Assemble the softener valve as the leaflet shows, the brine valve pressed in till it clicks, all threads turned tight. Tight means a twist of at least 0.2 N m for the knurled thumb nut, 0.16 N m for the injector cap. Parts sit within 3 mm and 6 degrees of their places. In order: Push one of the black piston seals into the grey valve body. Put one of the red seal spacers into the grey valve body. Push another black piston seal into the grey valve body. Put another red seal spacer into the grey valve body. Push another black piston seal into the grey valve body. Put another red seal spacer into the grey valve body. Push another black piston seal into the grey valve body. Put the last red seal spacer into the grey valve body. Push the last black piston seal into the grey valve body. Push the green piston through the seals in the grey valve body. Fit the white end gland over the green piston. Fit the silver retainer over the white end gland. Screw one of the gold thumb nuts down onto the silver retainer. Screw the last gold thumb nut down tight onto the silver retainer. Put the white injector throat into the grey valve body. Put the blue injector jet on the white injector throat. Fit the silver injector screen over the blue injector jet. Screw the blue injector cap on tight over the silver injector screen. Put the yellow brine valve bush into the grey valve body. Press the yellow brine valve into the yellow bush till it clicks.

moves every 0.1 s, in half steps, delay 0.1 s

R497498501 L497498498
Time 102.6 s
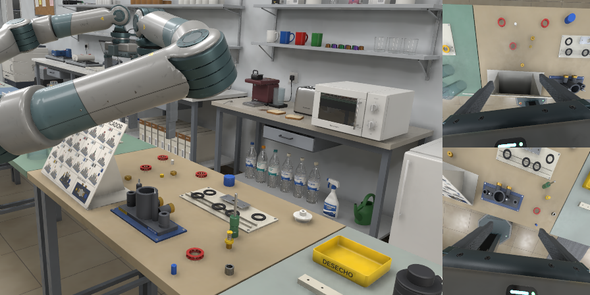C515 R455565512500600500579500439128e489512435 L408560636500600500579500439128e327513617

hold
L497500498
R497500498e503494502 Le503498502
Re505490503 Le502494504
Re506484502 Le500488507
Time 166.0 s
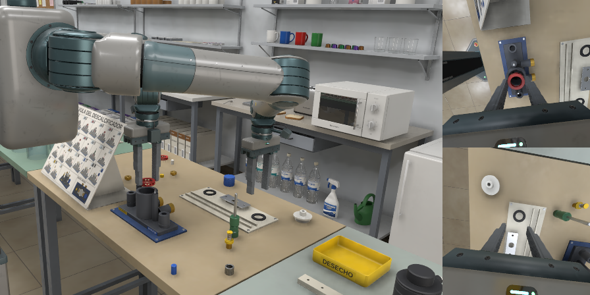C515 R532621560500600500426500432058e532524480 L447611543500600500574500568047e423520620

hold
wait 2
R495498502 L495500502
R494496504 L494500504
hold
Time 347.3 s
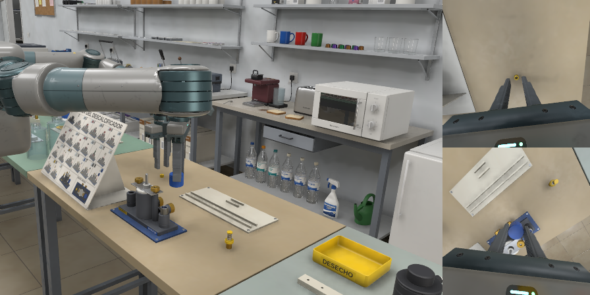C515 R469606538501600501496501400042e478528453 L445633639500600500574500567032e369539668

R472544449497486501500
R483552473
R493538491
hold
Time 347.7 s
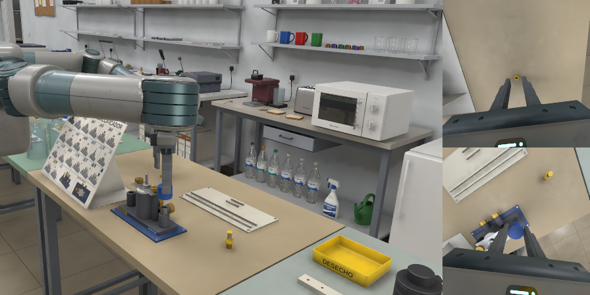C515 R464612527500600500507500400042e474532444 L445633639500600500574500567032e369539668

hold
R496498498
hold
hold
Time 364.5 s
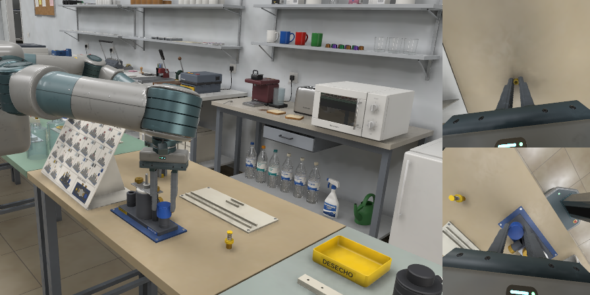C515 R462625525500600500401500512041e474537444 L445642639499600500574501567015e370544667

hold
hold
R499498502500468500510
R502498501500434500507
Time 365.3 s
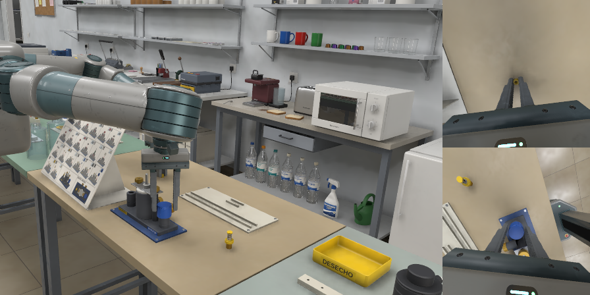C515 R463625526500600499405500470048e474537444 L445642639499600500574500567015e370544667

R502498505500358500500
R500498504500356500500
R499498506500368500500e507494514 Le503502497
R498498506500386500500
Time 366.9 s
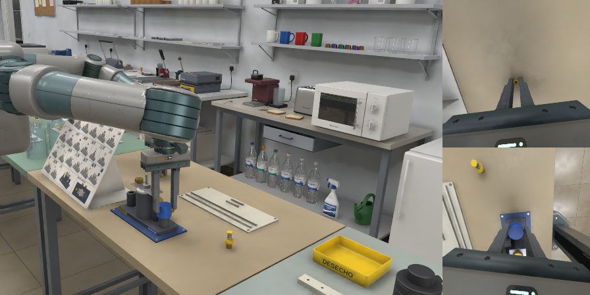C515 R463625525500600500408500462042e474537444 L445642639499600500574500567015e370544667

R493498501500584500500e502502505
R495498502500548500510
R499498502500498500506
R501498503500454500500
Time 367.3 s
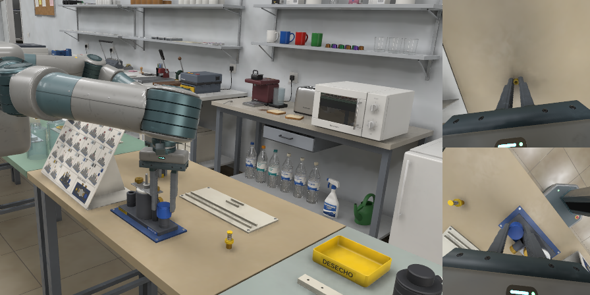C515 R462625525500600500401500516043e474537444 L445642639499600500574500567015e370544667

R502498501500414500500
R502498501500386500500e501496503
R504498502500370500500
R503496503500362500500
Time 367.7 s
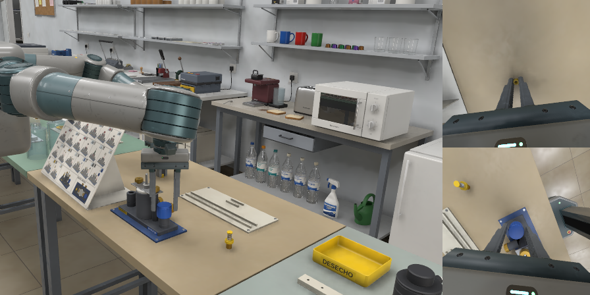C515 R462625525500600500403500478047e474537444 L445642639499600500574500567015e370544667

R502498505500360500500e504494506
R501498507500358500500
R499498506500362500500
R499498506500376500500e505494509
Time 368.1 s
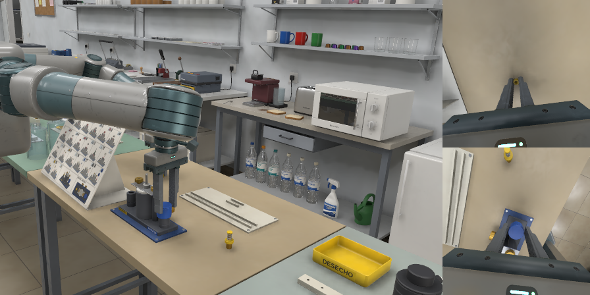C515 R463625526500600500450500414048e475536445 L445642639499600500574500567015e370544667

R498498504500406500500
R499498502500446500500
R497496501500492500489
R496498498500538500500
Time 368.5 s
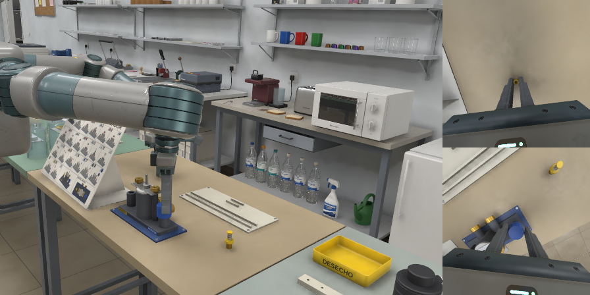C515 R464625527500600500508500400048e475536446 L445642639499600500574500567015e370544667

R495498496500578500500
R495498496500612500500e499500497
R493500495500632500494
R493498495500640500500
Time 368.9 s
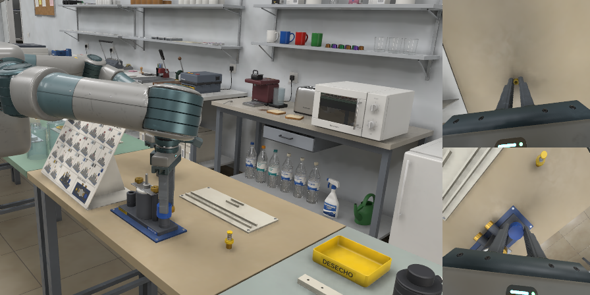C515 R464625526500600500473500404042e475536445 L445642639499600500574500567015e370544667

R491498496500642500500
R490498498500640500500e500502500 Le503504497
R491498501500636500500e502500501
R491498501500622500500e502498505
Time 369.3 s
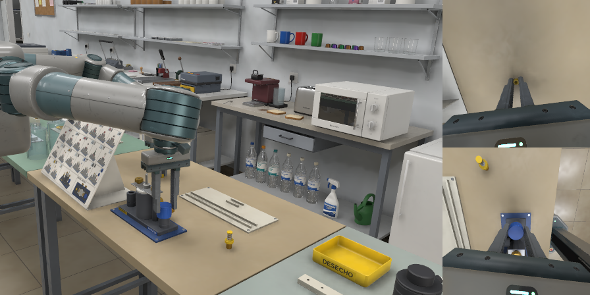C515 R463625525500600500411500454042e474537444 L445642639499600500574500567015e370544667

R492498503500600500500
R495498502500562500500
R497498503500520500510
R501498503500472500506
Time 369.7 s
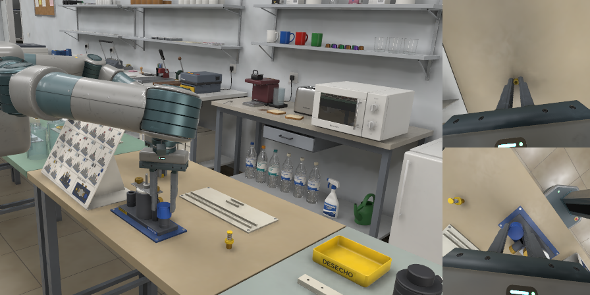C515 R462625525500600500401500515042e474537444 L445642639499600500574500567015e371543667

R503498503500430500500
R504498502500396500500
R502498501500374500500e500496504
R504496502500364500500
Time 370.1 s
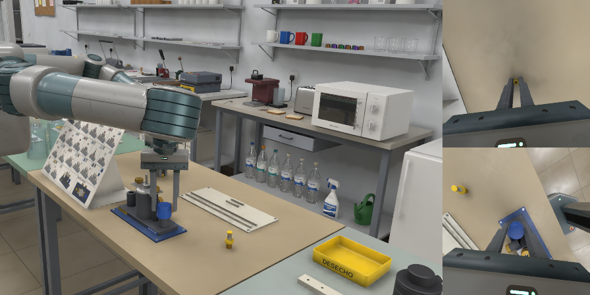C515 R462625526500600500401500485048e474537444 L445642639499600500574500567015e370543667

R503496503500360500500
R502498505500358500500e504492511
R499498506500358500500
R499498506500370500500
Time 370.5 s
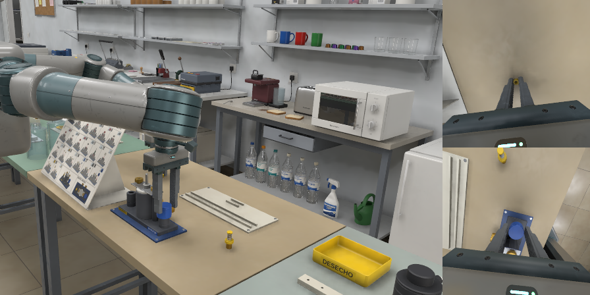C515 R463625526500600500443500418048e475537445 L445642639499600500574500567015e370544667

R498498506500392500500
R498498504500430500500
R497498501500470500489
R498498499500520500500
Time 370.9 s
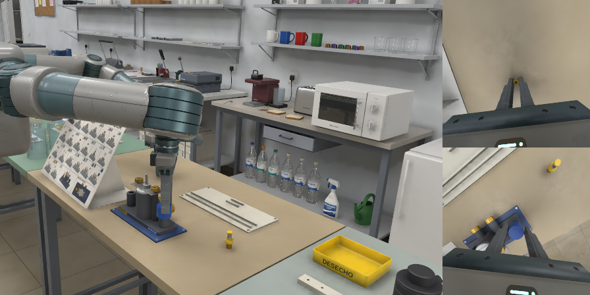C515 R464625527500600500506500400048e475536446 L445642639499600500574500567015e370544667

R496498498500562500500e501498503
R495498496500602500500
R493500495500626500495
R493500495500640500500e497502497
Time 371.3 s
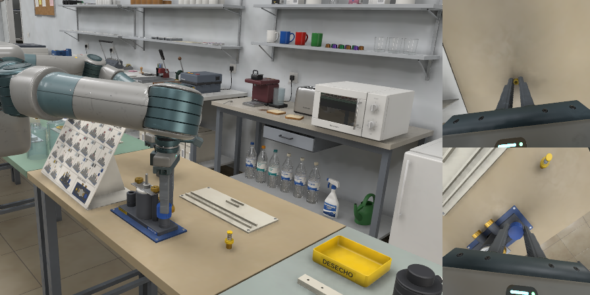C515 R464625526500600500481500402041e475536445 L445642639499600500574500567015e371543667

R491500496500642500500e500504500
R490500498500642500500e500502500
R490498498500640500500e500506504
R491498501500628500500e501502503
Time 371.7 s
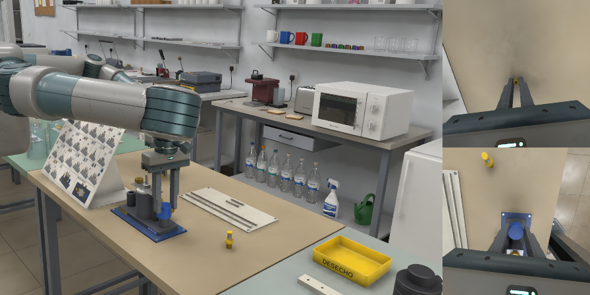C515 R463625525500600500415500447041e474537444 L445642639499600500574500567015e371543667

R493498501500612500500
R495498502500576500500
R497498503500542500500
hold
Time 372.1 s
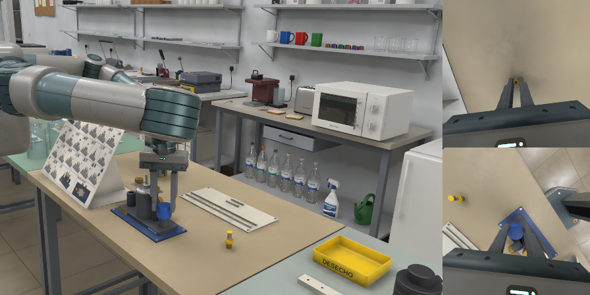C515 R462625525500600500401500512041e474537444 L445642639499600500574500567015e371543667

hold
hold
R501498503500468500510
R501498503500434500507
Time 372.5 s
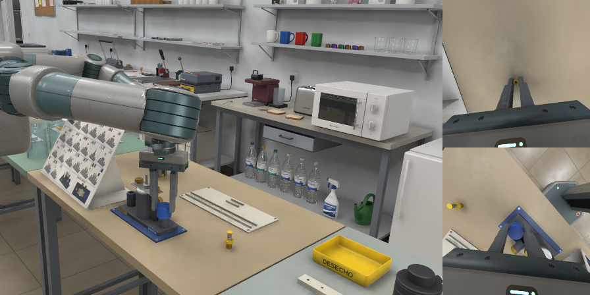C515 R462625525500600500402500519041e474537444 L445642639499600500574500567015e371543667

R503498503500396500500
R504498502500376500500e502494505 Le503502497
R504498502500366500500
R503496503500362500500
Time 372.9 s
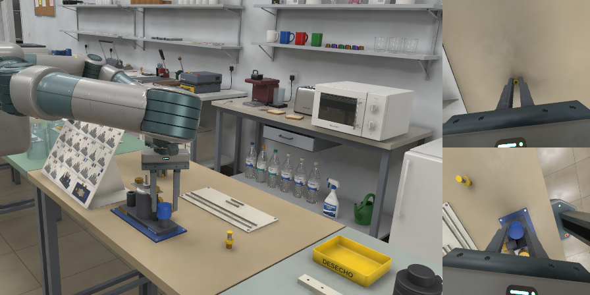C515 R462625526500600500405500470048e474537444 L445642639499600500574500567015e370543667

R500496504500358500500
R501498507500356500500e506494511
R499498506500368500500 Le501508498
R499498506500386500500
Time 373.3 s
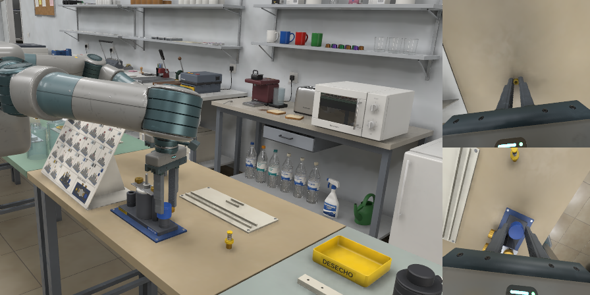C515 R463625526500600500457500409048e475537445 L445642639499600500574500567015e371543667

R498498504500422500500
R497498501500460500488
R496498498500512500500
R497498497500554500500
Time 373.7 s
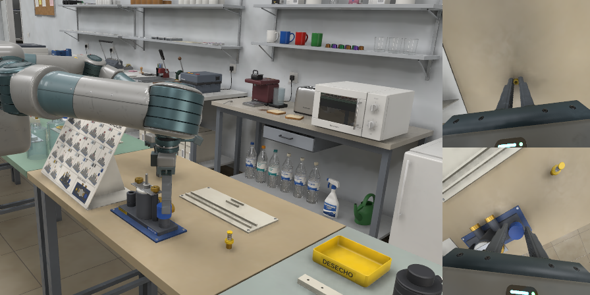C515 R464625527500600500509500400044e475536446 L445642639499600500574500567015e370544667

R495498496500596500500e500500500 Le503502497
R495500496500622500500
R493500495500638500500
R493500497500640500500
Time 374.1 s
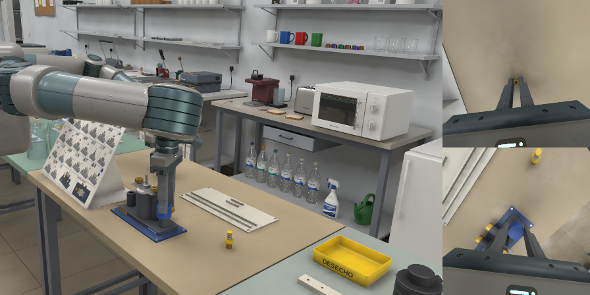C515 R463625526500600500466500406042e475536445 L445642639499600500574500567015e370544667

R491500496500640500500e500502500 Le503502497
R490500498500640500500
R491498501500632500500
R491498501500618500510
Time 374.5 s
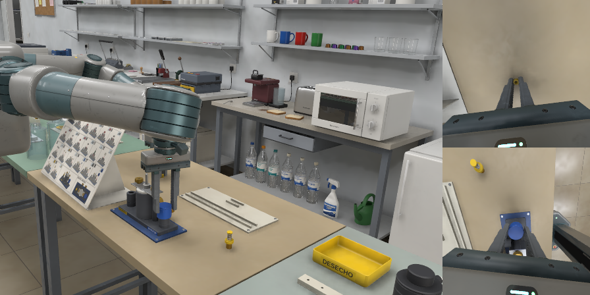C515 R463625525500600500408500462042e474537444 L445642639499600500574500567015e370544667

R493498501500584500506
R495498502500548500500
R497498501498498499500
R500498500500454500500
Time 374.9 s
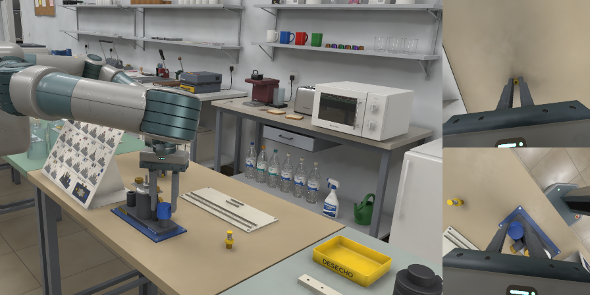C515 R462625526500600500401500517048e474538444 L445642639499600500574500567015e370544667

R502498501500414500500e504492506 Le503502497
R502498501500386500500
R504496502500370500500
R503498503500362500500
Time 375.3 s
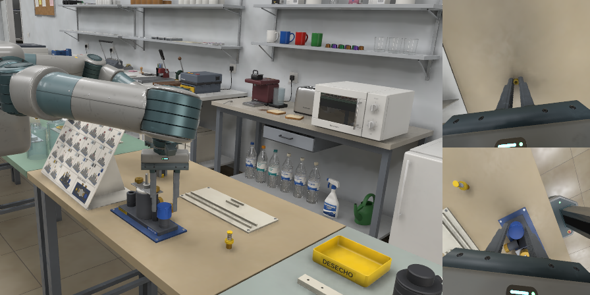C515 R462625526500600500402500478048e474537444 L445642639499600500574500567015e371543667

R503498503500360500500e502494510
R502498505500356500500
R501496507500362500500
R499498506500376500500
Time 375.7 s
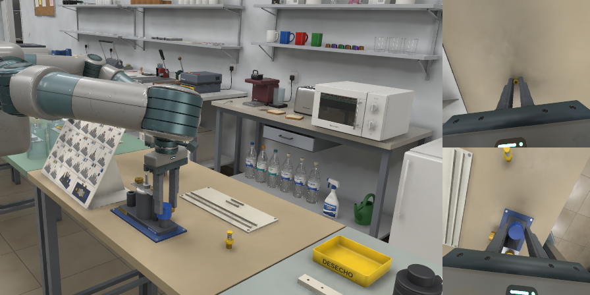C515 R463625526500600500450500414048e475536445 L445642639499600500574500567015e371543667

R498498506500406500488e505494509
R497498503500446500500
hold
R497498501
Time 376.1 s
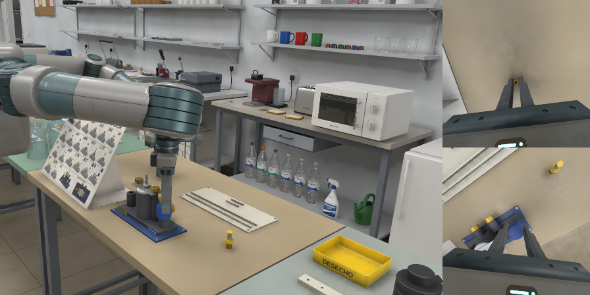C515 R463625527500600500508500400042e475536446 L445642639499600500574500567015e371543667

R497498501501512498493
R496500498501542498504
R497502497501580498500
R495504496500614500500
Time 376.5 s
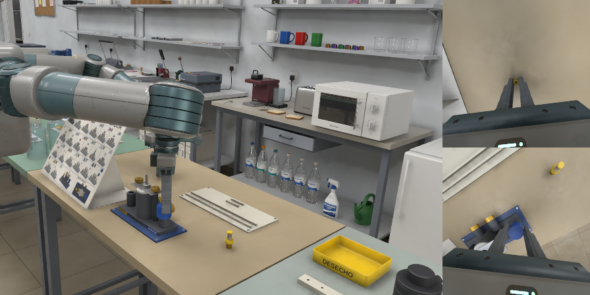C515 R463625527500600500503500400042e475536446 L445642639499600500574500567015e371543667

R493504495500634500500e498504495
R493504495500642500500e499502497
R493504497500642500500e501504498
R492504499500642500500e500506496
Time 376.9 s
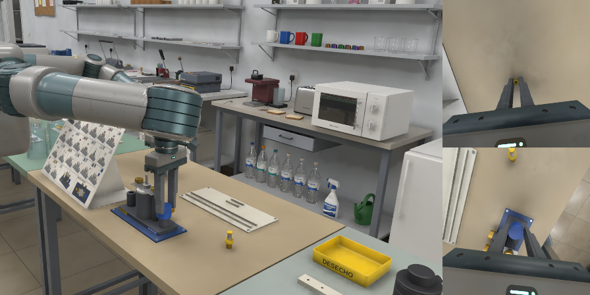C515 R463625526500600500437500422042e475537445 L445642639499600500574500567015e371544667

R492504499501638498500e500506500
R492504499501626498500e500504504
R494502499500602500500
R496502500500566500500
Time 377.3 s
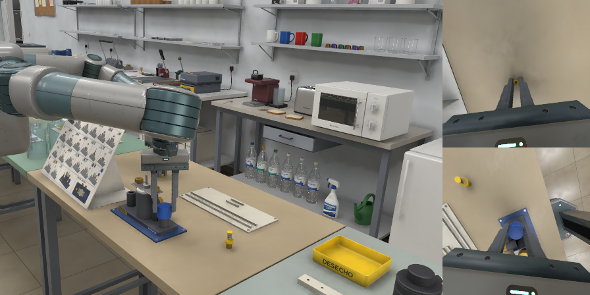C515 R462626525500600500401500489042e474537444 L445642639499600500574500567015e371544667

R496500498500534500500
hold
hold
hold
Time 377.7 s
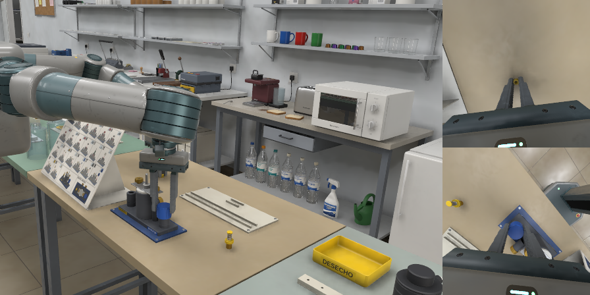C515 R462626526500600500401500517041e474538444 L445642639499600500574500567015e371543667

R498500499500504500510
R498500499500502500508
hold
hold
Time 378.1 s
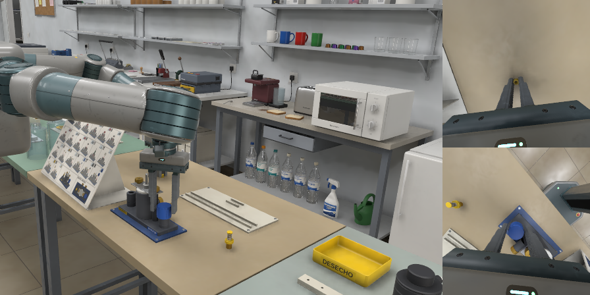C515 R462626525500600500402500518049e474538444 L445642639499600500574500567015e371543667

R496490500 L498490499
R497472501 L499470497
R501450498498496499500 L498444488
R513434495498486499500 L502420466
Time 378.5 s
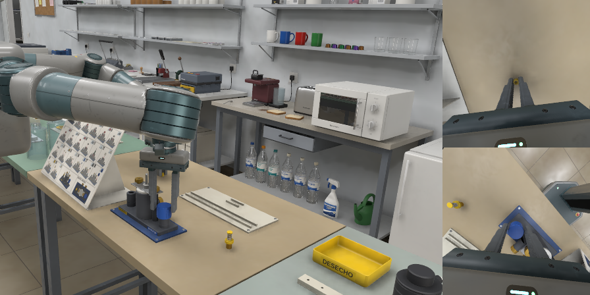C515 R462624525500600500402500518049e474537444 L445640639499600500574500567015e371543667

R532432487500470500500 L506406440
R560446478500446500500 L508404416
R584464466500426500487 L508406401
R602482461500410500500 L506408396
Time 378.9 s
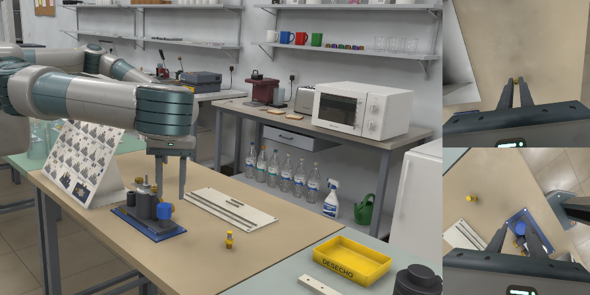C515 R468614523500600500400500497049e472535440 L446625629500600500574500567015e372534665

R606490461500404500500 L500410393
R609498460501400498500 L495410395
R609502460501400498500 L491414394
R609510460499400497500e496498498 L485422389
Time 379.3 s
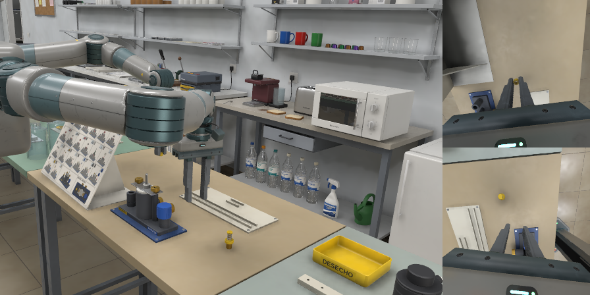C515 R487613516499600500417500445036e468536434 L447610611500600500574500567015e378524659

R604516460499404497500e503496508 L479438382
R591530465499416497500 L472458377
R573540472499434497500 L466480372
R544548484499458497500 L458496371
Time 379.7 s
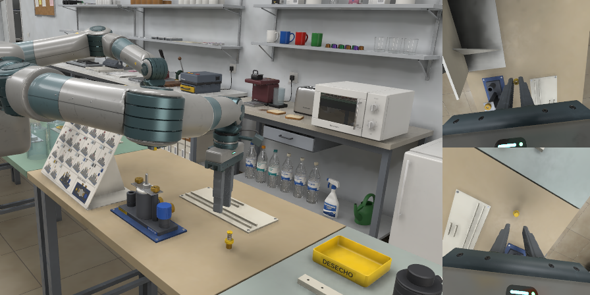C515 R505616510499600500457500410036e468536434 L444600591500600500574500567015e383516650

R523544492499476497500 L452512373
R505528498 L448534382
L450556398
L458586421
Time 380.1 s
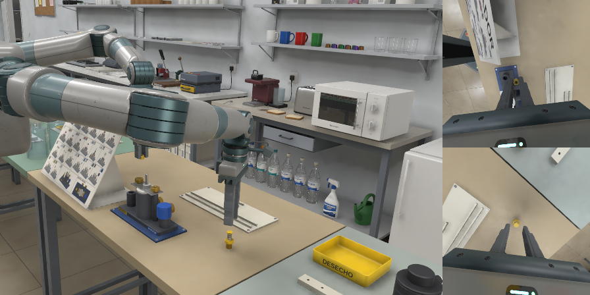C515 R509623508500600500471499404036e469537435 L437603570500600501574500567015e390515640

L469600445
R497498501 L480592470e522552475
L488570486e513538484
L493538497e508524492
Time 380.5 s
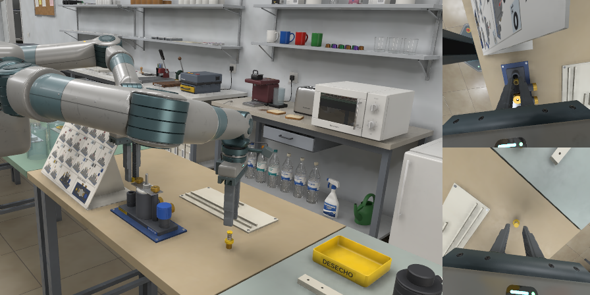C515 R509624508500600500471500404036e469537436 L432619560499600500574500567015e396524633

hold
hold
hold
hold
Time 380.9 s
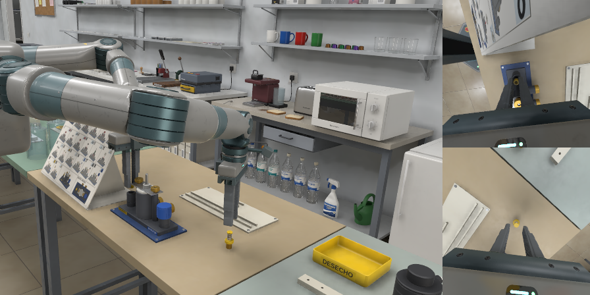C515 R509624508500600500470500404036e469536436 L431622560499600500574500567015e397526632

R498518499 L498510499
R498540499 L498522499
R496558498 L498528499
R497560501 L498524499501500498500
R497550501 L497516501
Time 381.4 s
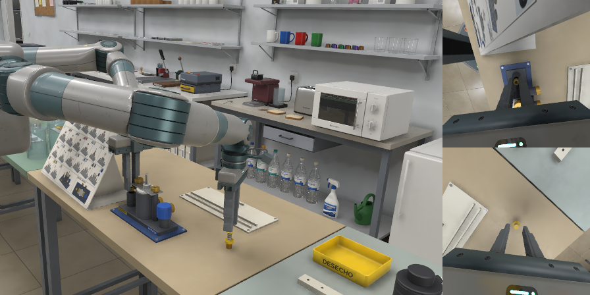C515 R509629508500600499471499404036e470538437 L431625560499600500574501567015e397528632

R498536499
R498518499
hold
L498498499
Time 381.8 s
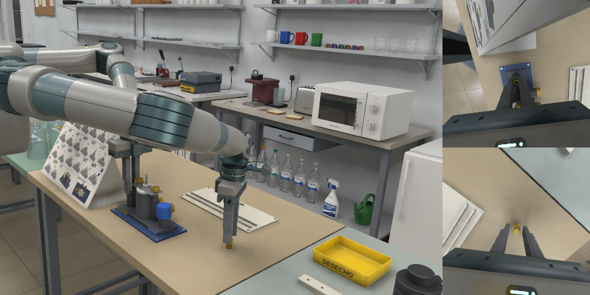C515 R509637508500600499470499404036e471539438 L431627560500600500574500567015e397529632

R496498500502500501472
hold
hold
hold
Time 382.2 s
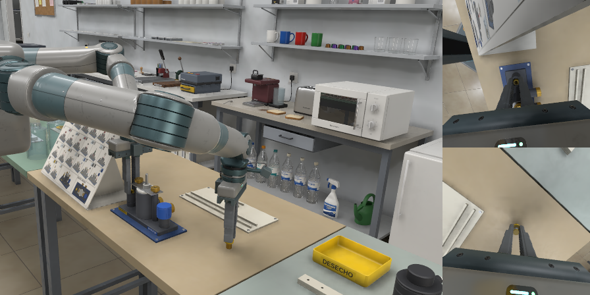C515 R509637508500600500471500404015e471539438 L431627560500600500574500567015e397529632

hold
hold
L498498499498500499511
hold
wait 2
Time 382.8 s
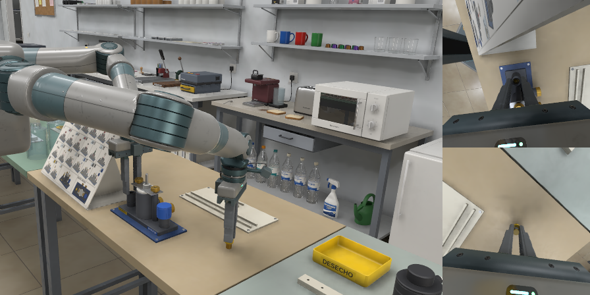C515 R509637508499600500471500404015e471539438 L432627560500600500574500567026e397530632

L497484501
L499460502
R497484501 L511428511
R495464502 L526404526
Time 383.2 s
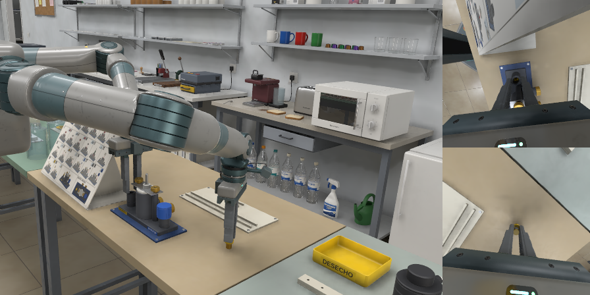C515 R509637508499600500471500404015e471539438 L432625560500600500574500567026e397528632

R485442515 L549400549502500501540
R467430536 L566414570500500500540
R447430558 L575432589500500500530
R430436577 L580446604
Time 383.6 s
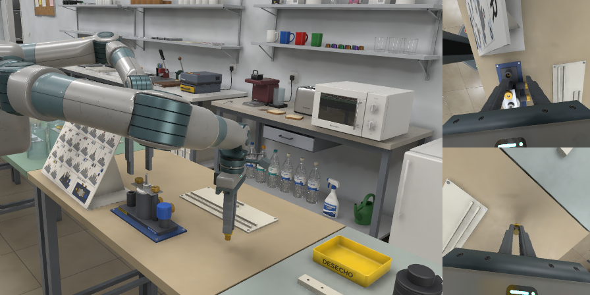C515 R507630510500600501470500404015e470538437 L439610566500600500574500567067e394520636

R417444586e526480546 L570464615
R410448588e529476549 L557484625
R405448585 L535506631
R400448581 L512524634
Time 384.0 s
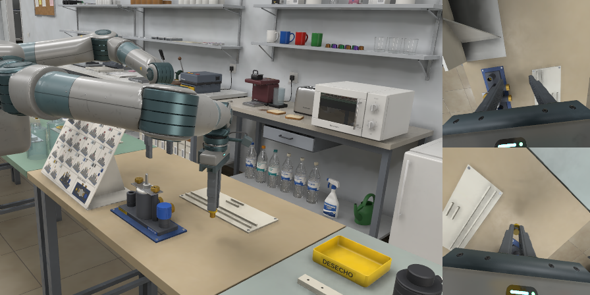C515 R495620524500600500471500404015e474535443 L452603585500600499574501567070e390519642

R399448578 L487536632
R396448575 L465544628e444520574
R393450572e530468576 L442546619e433522580
R390450568500500500500e529464584 L426546612e426518581
